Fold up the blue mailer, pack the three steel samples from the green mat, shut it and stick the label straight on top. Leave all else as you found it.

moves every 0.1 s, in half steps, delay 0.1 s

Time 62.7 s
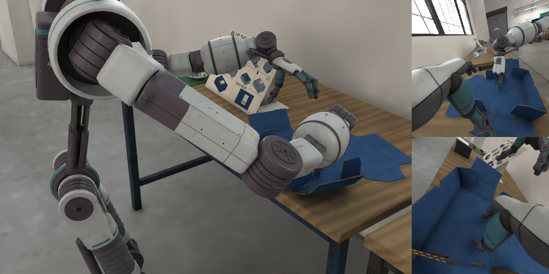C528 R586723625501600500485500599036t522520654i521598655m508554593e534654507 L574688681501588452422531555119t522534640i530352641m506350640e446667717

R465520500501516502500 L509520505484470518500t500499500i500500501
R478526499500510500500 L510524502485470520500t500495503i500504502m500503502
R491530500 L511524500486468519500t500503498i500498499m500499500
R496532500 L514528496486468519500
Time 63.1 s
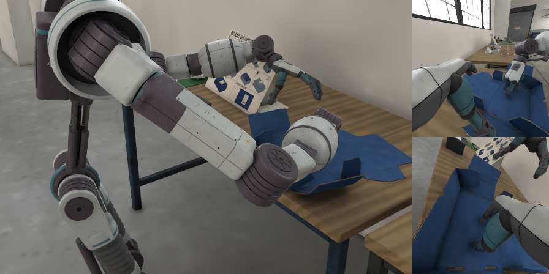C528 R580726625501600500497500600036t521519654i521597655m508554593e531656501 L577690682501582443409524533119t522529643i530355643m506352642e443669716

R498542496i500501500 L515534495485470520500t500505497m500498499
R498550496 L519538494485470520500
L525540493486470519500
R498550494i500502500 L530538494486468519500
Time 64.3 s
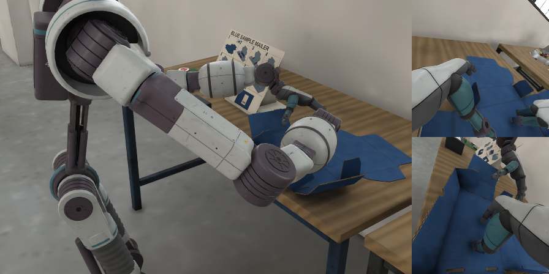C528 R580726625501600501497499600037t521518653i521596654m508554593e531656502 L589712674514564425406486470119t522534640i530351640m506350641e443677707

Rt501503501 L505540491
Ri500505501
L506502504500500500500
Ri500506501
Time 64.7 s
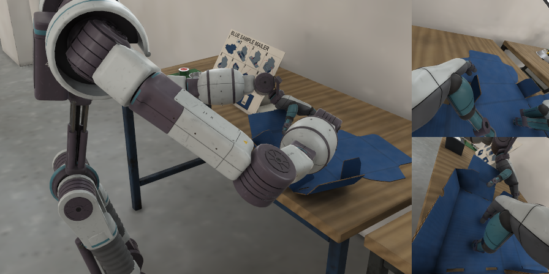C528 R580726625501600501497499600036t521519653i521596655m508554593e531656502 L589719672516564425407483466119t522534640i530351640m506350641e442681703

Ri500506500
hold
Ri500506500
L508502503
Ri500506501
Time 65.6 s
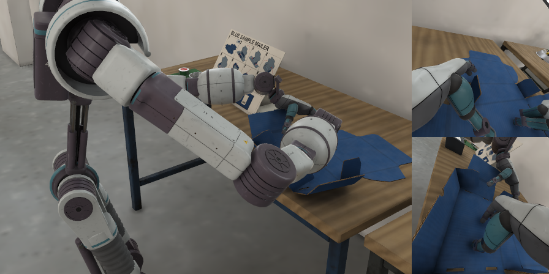C528 R580726625501600501497499600036t521519653i522596655m508554593e531656502 L589719672516564424407483466119t522534640i530351640m506350641e442680703

R498544496i500507500 L473514492
R497542497 L468508492
L473492492
R497542499 L474480491
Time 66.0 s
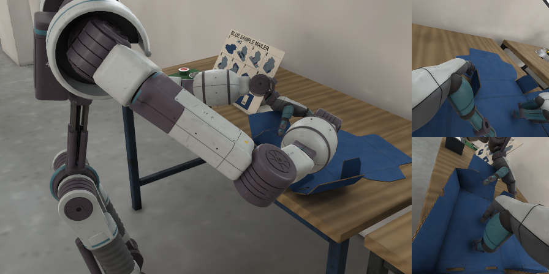C528 R580726625501600501497499600036t521520653i522597654m508554593e531656502 L584719671516564424408483466119t522534640i530351640m506350641e436682704

Rt501501501 L471472489
Ri499506501 L463468485
L459470485i500504502
Rt500501500 L453478481m500503501
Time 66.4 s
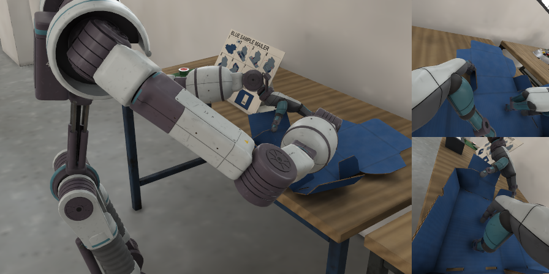C528 R580726625501600500497500600036t522519654i522597654m508554593e531656502 L577713668516564425408483466119t522534640i530347639m506347640e429682708

Rt500501500 L448486481i500505502m500506502
Ri499507501 L447494479
L447502479i498506503m501505502
Ri499508500 L447512479e448498512
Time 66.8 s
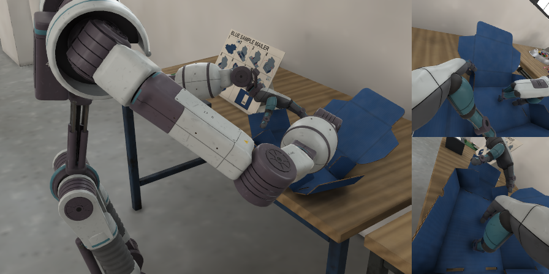C528 R580726625501600501496499600036t521519654i521596655m508554593e531656502 L566708665517564425408484465119t521535640i532349639m505348640e419682710

L449518478i497505503m502504502
L457528482501498497500m502504502
Rt500500499 L468538481502494490500i496504502m502504502
L483546481507488482500i496503501
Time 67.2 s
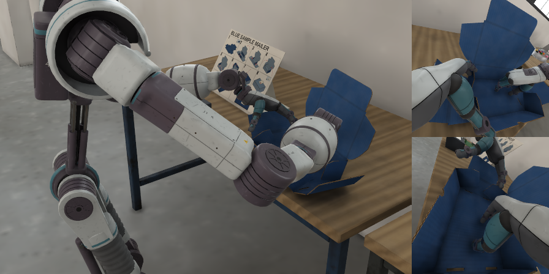C528 R580726625501600500497500600036t521519654i521597654m508554593e531656502 L556709661519564426408486465119t522534640i532352641m505350641e408682711

L496548482508484479500i495502500
L502538488505488487500i495500499
Rt501500501 Li494499499m501500501
Li494498499
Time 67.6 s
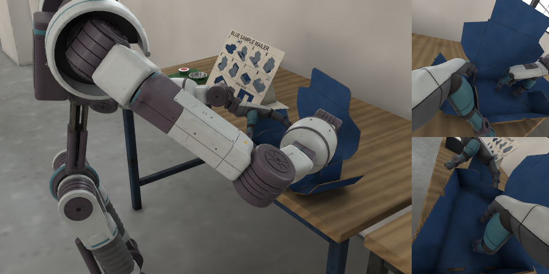C528 R580726625501600501497499600036t521519652i521598654m508554593e530657502 L553715657535564432410502456119t522534640i532354642m506353642e398689702

hold
Rt501499501 Li493498499m502500500
Lm502500500
Li492498498m502500500
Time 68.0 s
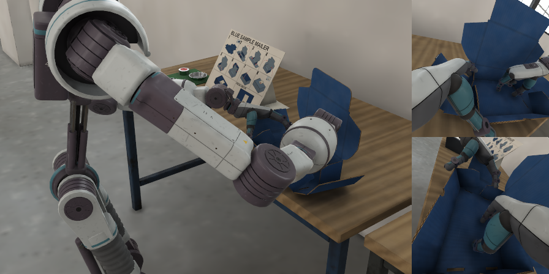C528 R580726625501600501497499600036t521519653i521597654m508554593e531656502 L553716657536564432410503456119t522534640i532352641m505351642e398690702

hold
Ri500508501 Lt500496502i496503503m501504503
L512514502t500493504i497507506m501507506
L514514503t500490506i498510508m500511508
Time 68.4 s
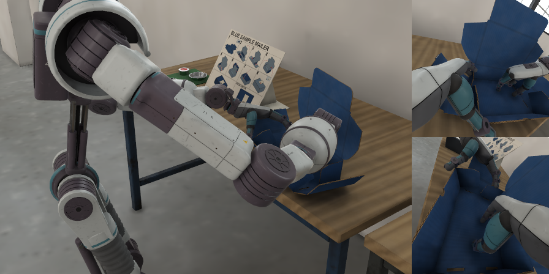C528 R580726625501600501497499600036t521519653i521597654m508554593e531656502 L553716657536564432411504456119t522533640i532351641m505350641e398690701

Ri500508501 L515514504t500496503i497511507m500512508
Rt502498501 L515516504t500504497
L515516504i496506503m501506503
L514516503t499498500i496504501m501502500
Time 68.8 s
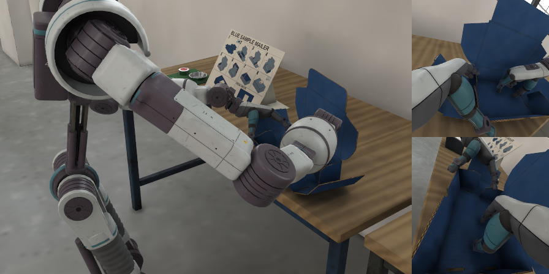C528 R580726625501600501497499600036t521519653i521597655m508554593e531656502 L555715658536564432410503456119t522530643i534363650m505361650e399689702

L514514503t499488505i495510502m501505500
L515514504t499479508i495515504m501507501
L515514504t500478507i495516504m501508501
L514514503t500482505i496516505m501511504
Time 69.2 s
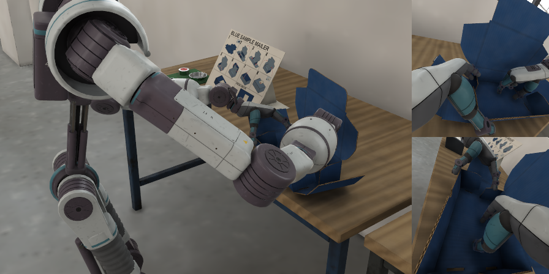C528 R580726625501600501497499600036t521519653i522597655m508554593e531656502 L557715658536564432410503456119t522520647i534371653m505367651e401689702

Ri499509500 L512514502t500484504i496515505m502510505
L511514500t499491503i496511503m502507504
Rt501497501 L513516501t500493503i496508501m502507502
Rt501497500 Lt500498501i496503500m502505501
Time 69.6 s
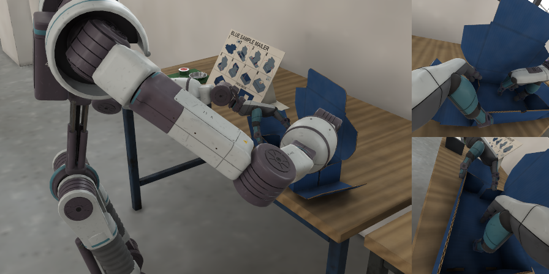C528 R580726625501600501497499600036t521519653i521597655m508554593e531656502 L558714659536564432411503455110t522508652i534382657m504373654e402689702

Lt500501499i496500499m502503500
Rt502497500 Lt500502499i496497499m502501500
Lt500503499i496496499
Ri500510500 Lt500502500i496498499
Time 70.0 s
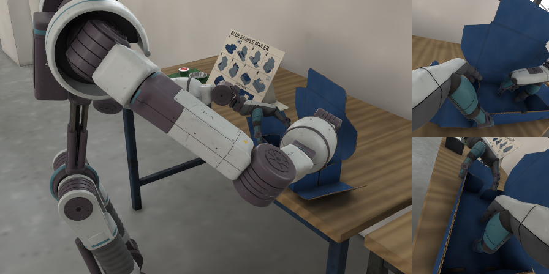C528 R580726625501600501497499600036t521519653i521597655m508554593e531656502 L558714659535564432410502456113t521512651i534382656m504375654e403689702

Lt500501500i496498499
Lt500501500
hold
R497520493t501499500i500502500
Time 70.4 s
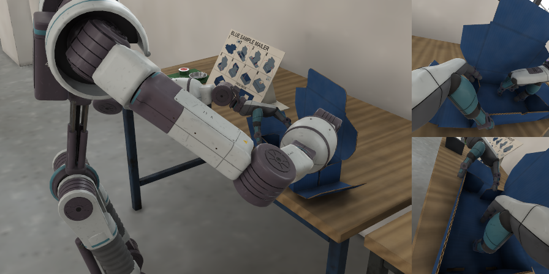C528 R580726625501600501497499600036t521519653i522597654m508554593e531656502 L559714659536564432411503455117t521516650i534382656m504375654e403689702

R493482483t501508500i501493500m500500498e501486473 L507516501i496497499
R490442476t501516498i502482498m500499496e507468460
R493406475t501524496i503474496e510456457
R494406470501502502500t499494501i499505501m500500502e506458458
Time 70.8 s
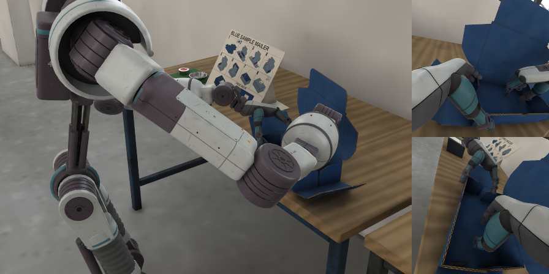C528 R579718622501600500497500600019t522531652i523586653m508554590e531654497 L560715659536564432411502455118t521516650i535380656m504374654e403690702

R494438470500504504500t499486502i498514502m500500503 Lt500501500
R501474482
Rm500501501
hold
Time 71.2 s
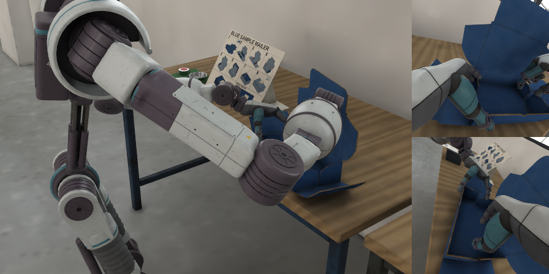C528 R578705617501600501499499600032t521522653i521595655m509554592e532647490 L559714659535564432411502455119t521518650i534380655m504373654e403689702

hold
R500500500500500500500 L500500500500500500500
Lt500499500
hold
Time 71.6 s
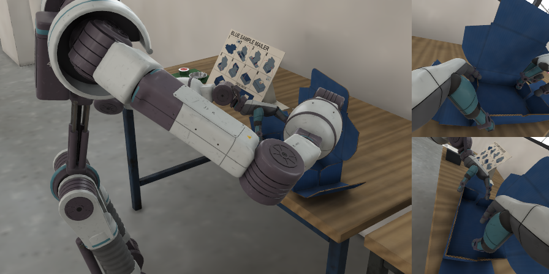C528 R578705617501600501498499600034t521521653i521595655m509555593e532647490 L559713660536564433411503455119t521518650i533379655m504373654e403690702

hold
hold
R494496492499502503500
R493486479500504504500
R501474456501510506500
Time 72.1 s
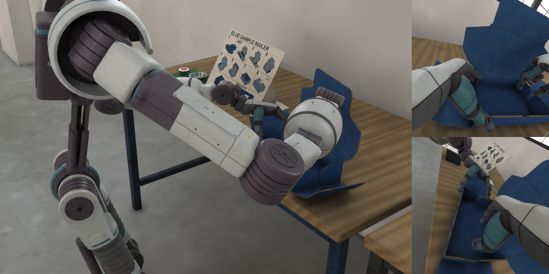C528 R578704617500600500499500600034t521521653i521595655m509555593e532646489 L560713659536564433411503455119t521518650i533379655m504374654e403690702

R512470436502516510500 L499508498
R521472419503522512500
R526482408503528512500
R528488405505530511500
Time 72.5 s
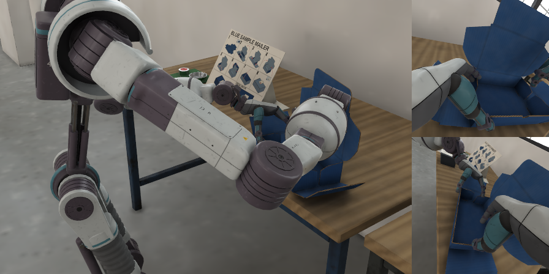C528 R579698605494600502510498600034t521521653i521595655m509555593e529643479 L560713659536564433411503455119t521518650i533379655m504374654e403690702

R527488406506530513500e464470428
R529490407504530514500
R529488407503530512500
R529490407503530512500
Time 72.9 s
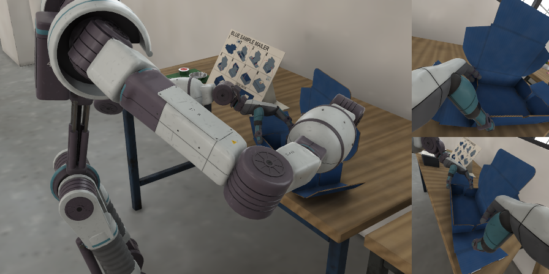C528 R585694585487599507532497595034t521521653i521595655m509555593e521637464 L560714659536564433411503455119t521518650i533379655m504374654e403690702

R527490407503530512500
R524502415504530514500
R521520428504530514500
R513546451505530511500
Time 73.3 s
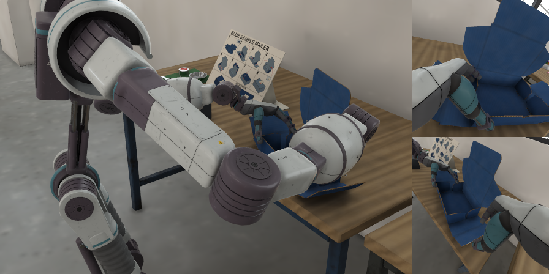C528 R590692566481597514552498585034t521521653i521595655m509555593e514631452 L560714659536564433411503455119t521518650i533379655m504374654e403690702

R507564471504526509500e483504486
R498574494501516506500
R496564511499508503500
R497542512
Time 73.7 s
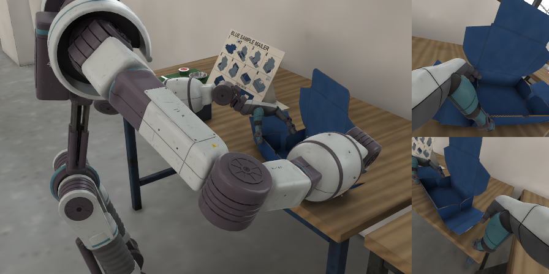C528 R592703559477595520566500575034t521521653i521595655m509555593e510632449 L559714659536564433411503455119t521518650i533379655m504374654e403690702

hold
hold
R498502501
hold
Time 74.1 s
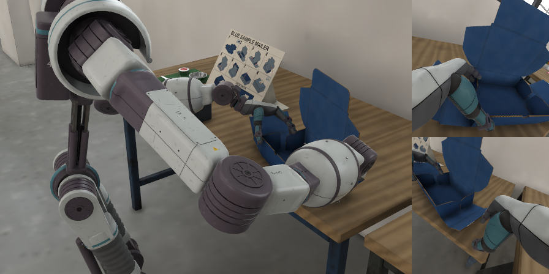C528 R592708561477595520567501574034t521521653i521595654m509555593e510635450 L559714659536564433411503455119t521518650i533379655m504374654e403690702

hold
R498502501
R496500502
hold
R498500501
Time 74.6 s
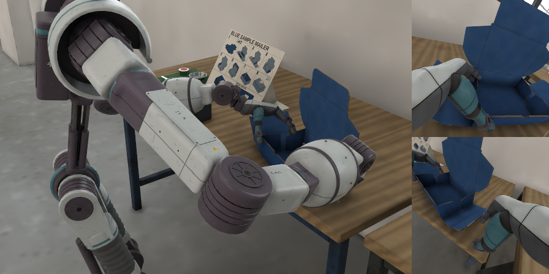C528 R591708561477595520567501574034t521521653i521595654m509555593e510634450 L559714659536564433411503455119t521518650i533379655m504374654e403690702

hold
hold
R484490522500502500500
R469478544
R468468557500494500500
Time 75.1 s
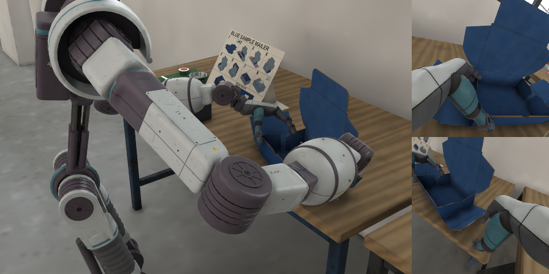C528 R589706564477595521568500573034t521521653i521595654m509555593e510634450 L560714659536565433411503455119t521518650i533379655m504374654e403690702

R478464560500486500500
R485468561501480497500
R488472562502476495500
R486480563501472493500
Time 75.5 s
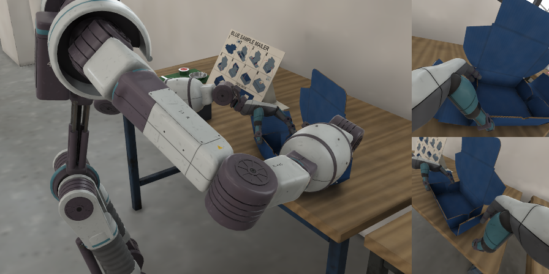C528 R584699576477595519560499580034t521521653i521595654m509555593e513635454 L559714659536564433411503455119t521518650i533379655m504374654e403690702

R488484562502472490500e529512537
R491492554505470487500
R492498547507468486500
R493504540509466485500
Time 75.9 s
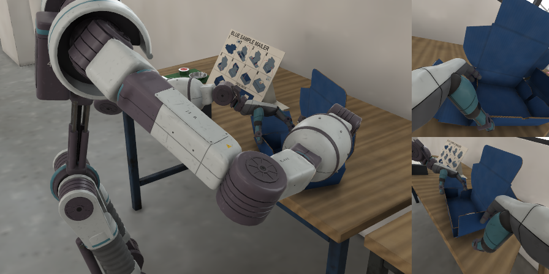C528 R582697588481597516541493591034t521521653i521595654m509555593e518638461 L559714659536564433411503455119t521518650i533379655m504374654e403690702

R494506537511466484500
R497510534511466486500
R499514533512464488500
R501516532515464489500
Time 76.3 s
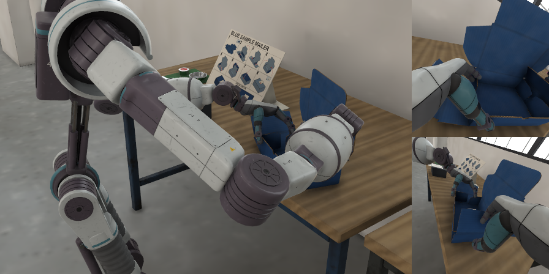C528 R581698596487597520516482597034t521521653i521595654m509555593e521643467 L559714659536565433411503455119t521518650i533379655m504374654e403690702

R501520532515466489500t500501500i500500501
R500524530513466490500
R501528528510466489500t500503500i500499500
R504536524506468489500t500502500
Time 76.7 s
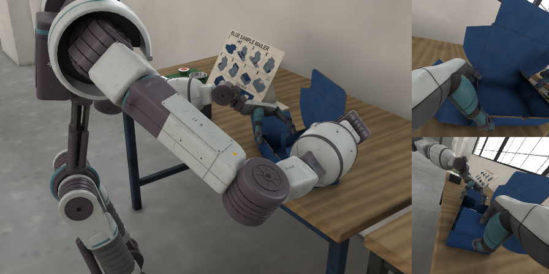C528 R581702602489596527490472595032t522522653i522593655m509555593e522650476 L559714659536565433411503455119t521518650i533379655m504374654e403690702

R504544520500472489500i501497500e515514544
R504540514489482490500i500499500e519498533
R501532508480490489500t500504500i500496500m500500499e521486524
R501524502474496491500t500508499i500493499m500499496
